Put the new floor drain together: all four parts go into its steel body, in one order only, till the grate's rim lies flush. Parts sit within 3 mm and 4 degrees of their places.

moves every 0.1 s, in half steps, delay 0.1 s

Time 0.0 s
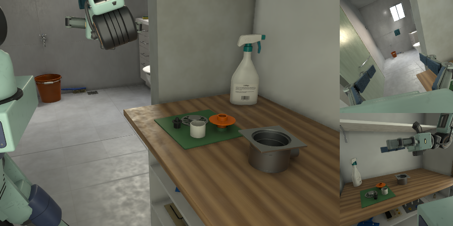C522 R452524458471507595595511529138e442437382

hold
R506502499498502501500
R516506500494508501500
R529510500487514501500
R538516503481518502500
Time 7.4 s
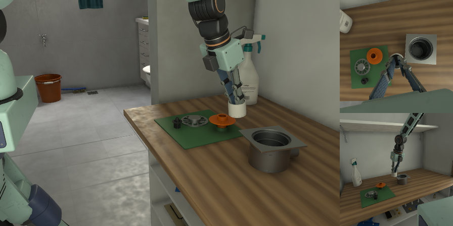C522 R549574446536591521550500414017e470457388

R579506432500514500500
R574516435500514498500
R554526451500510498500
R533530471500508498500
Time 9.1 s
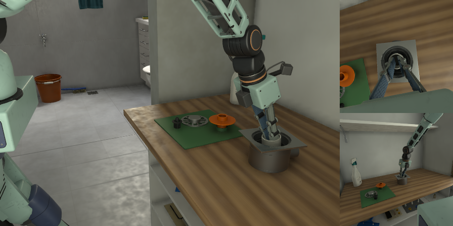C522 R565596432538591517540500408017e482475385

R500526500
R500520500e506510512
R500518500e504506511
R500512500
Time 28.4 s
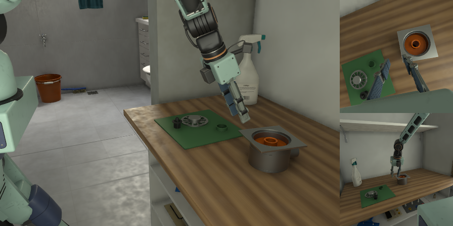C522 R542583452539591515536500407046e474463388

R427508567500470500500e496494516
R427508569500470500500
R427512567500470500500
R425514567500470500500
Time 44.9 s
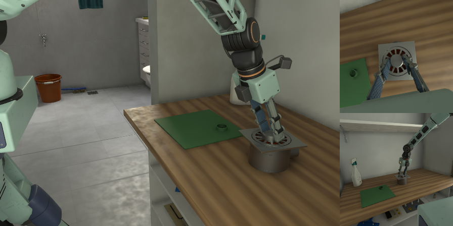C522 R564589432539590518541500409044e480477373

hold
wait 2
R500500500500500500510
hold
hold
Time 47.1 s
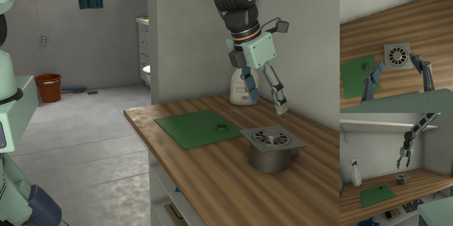C522 R558568429539590518541500409089e470464368

hold
hold
hold
hold
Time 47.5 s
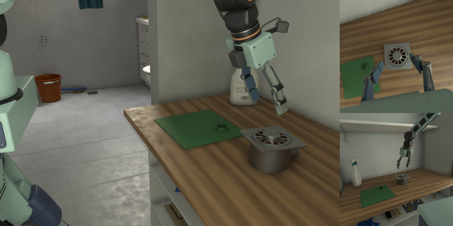C522 R558568429539590518541500409089e470464368

done
